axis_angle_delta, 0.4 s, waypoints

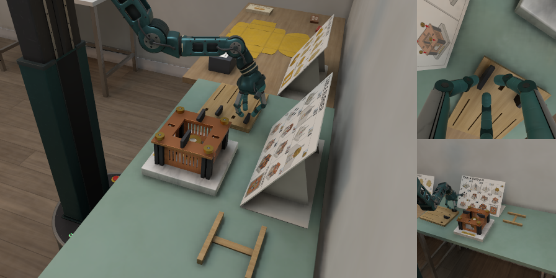R 578 123 67, 0 0 -100, -100 6 0, 33, tips 0 -25 153, 21 12 153, -22 13 153. Base. Camera 758 -937 768, -23 75 -62, 94 33 5

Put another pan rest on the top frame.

position: 0.0 0.1 -2.8; thumb: 0.0 0.0 0.0; index: 0.0 0.0 0.0; middle: 0.0 0.0 0.0
base: 0.0 0.0 0.0
